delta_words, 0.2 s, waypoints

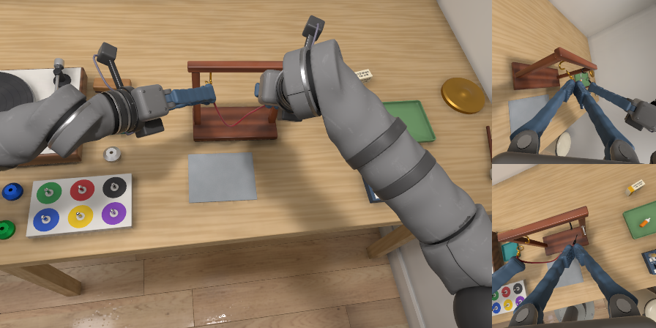R 106 542 420, -5 85 53, 100 7 -2, 0. L -21 535 415, 72 42 56, 62 -75 -24, 0. Camera 750, 9 88 46, 100 -10 0

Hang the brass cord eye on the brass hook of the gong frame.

R right 0 open 3 L right 1 down 2 away 13 tipaway 1 cw 6 open 3
